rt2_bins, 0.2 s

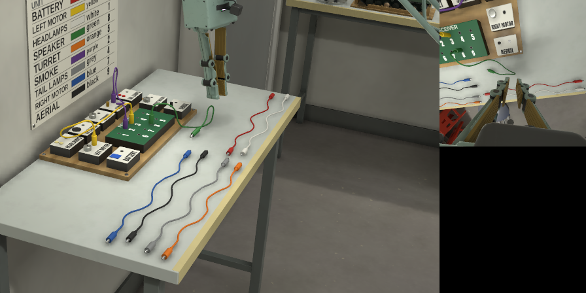R 850 -471 884, -18 5 -98, -30 -95 1, 22. Camera 310 1178 1577, 27 -86 -44, -94 -34 8

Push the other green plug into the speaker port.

0 130 133 127 129 133 73 224
